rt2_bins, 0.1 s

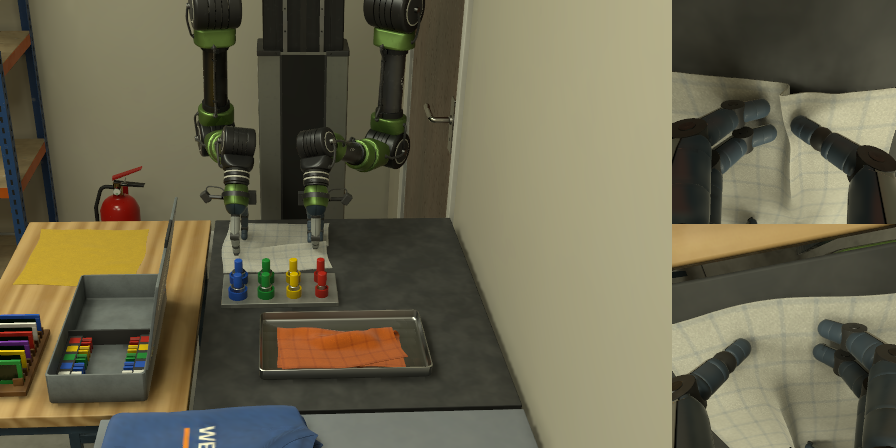R 404 -166 837, -1 0 -100, -100 7 1, 55, tips 0 -38 145, 12 37 146, -12 33 147. L 407 18 834, -1 0 -100, 100 -4 -1, 14, tips 0 14 139, 12 -20 143, -12 -13 142. Base. Camera 2284 -63 1868, -88 6 -46, 6 100 2

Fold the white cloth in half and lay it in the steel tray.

0 128 128 128 128 128 128 245 128 135 125 128 122 126 128 123 126 128 128 127 128 128 128 255 128 126 128 128 131 127 128 131 128 128 128 128
